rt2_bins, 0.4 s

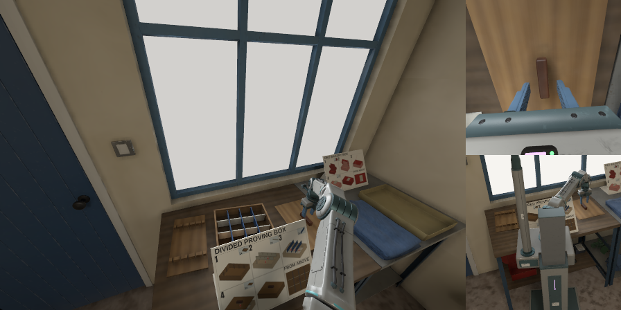R 670 -333 871, -1 0 -100, 28 -96 0, 48. Base. Camera 15 147 1632, 88 -3 -47, -3 -100 0

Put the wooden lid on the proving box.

0 128 128 117 128 128 128 143 128 128 128
